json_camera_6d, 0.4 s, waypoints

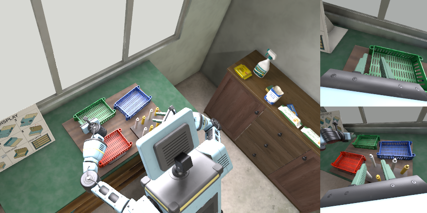R -24 67 1722, -85 -7 53, 39 -76 53, 42. L -498 93 1776, -66 -27 71, 72 -51 47, 36. Base. Camera 2545, 16 -51 -84
{"right": {"position": [-0.024, 0.067, 1.722], "rotation": [-0.362, -0.650, -0.668, 0.389, -0.757, 0.525], "gripper": 0.042}, "left": {"position": [-0.498, 0.093, 1.776], "rotation": [-0.237, -0.814, -0.530, 0.717, -0.515, 0.470], "gripper": 0.036}, "base": [0.000, 0.000, 0.000]}

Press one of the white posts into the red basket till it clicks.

{"right": {"position": [-0.087, 0.111, 1.727], "rotation": [-0.377, -0.652, -0.658, 0.368, -0.758, 0.539], "gripper": 0.042}, "left": {"position": [-0.498, 0.093, 1.775], "rotation": [-0.237, -0.814, -0.530, 0.717, -0.514, 0.470], "gripper": 0.036}, "base": [0.000, 0.000, 0.000]}
